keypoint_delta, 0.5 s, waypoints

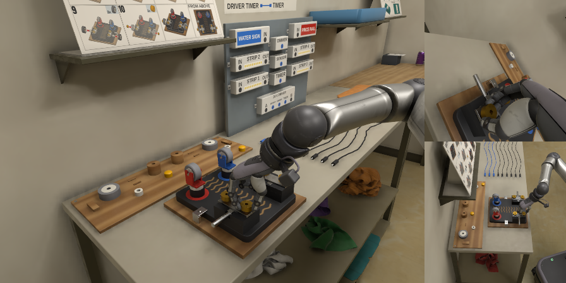R 53 350 474, 1 100 0, -89 1 46, 16, tips 12 25 104, 21 54 105, 6 54 104, -8 34 53. Base. Camera 426, -2 40 92, 100 5 0

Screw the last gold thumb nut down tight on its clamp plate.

R498500499479500501519499499t508537479i495480492m498481491r500500497 B500500500
